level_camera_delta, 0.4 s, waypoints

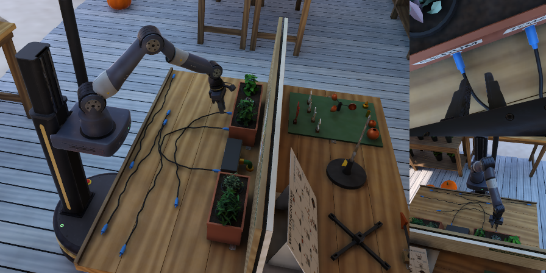R 124 1152 1485, 25 97 -7, -24 -1 -97, 24. Base. Camera 1222, 2 67 74, 100 -3 0

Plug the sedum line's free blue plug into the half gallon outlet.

R435482368501540500500 B500500500
